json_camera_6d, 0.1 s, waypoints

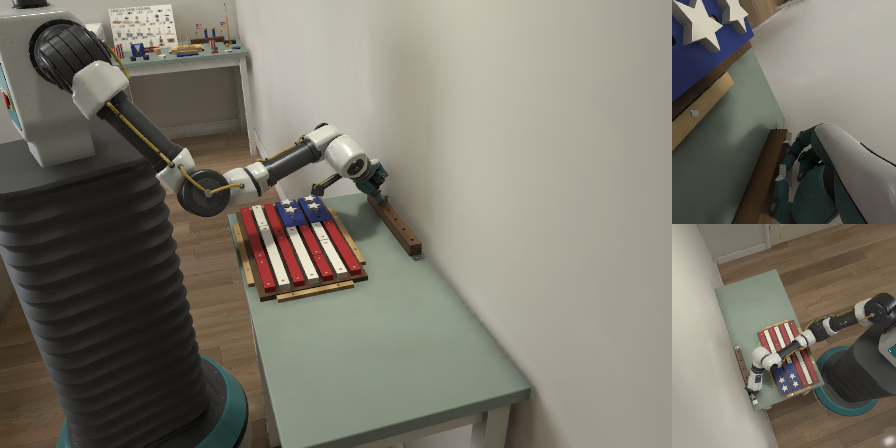R 114 -63 1380, 62 63 47, -16 -48 86, 4, tips 18 33 106, 19 61 108, 6 43 65, -10 41 58, -21 41 52. Base. Camera 663, -4 -87 -49
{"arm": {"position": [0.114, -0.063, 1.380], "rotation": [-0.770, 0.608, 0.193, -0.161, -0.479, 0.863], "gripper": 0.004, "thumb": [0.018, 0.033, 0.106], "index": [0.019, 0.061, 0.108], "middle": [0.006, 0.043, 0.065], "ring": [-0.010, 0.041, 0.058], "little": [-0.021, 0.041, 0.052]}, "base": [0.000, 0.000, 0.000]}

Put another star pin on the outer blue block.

{"arm": {"position": [0.112, -0.083, 1.368], "rotation": [-0.774, 0.604, 0.191, -0.161, -0.479, 0.863], "gripper": 0.000, "thumb": [0.019, 0.045, 0.100], "index": [0.021, 0.048, 0.101], "middle": [0.006, 0.044, 0.063], "ring": [-0.010, 0.042, 0.056], "little": [-0.021, 0.041, 0.052]}, "base": [-0.001, 0.000, 0.000]}
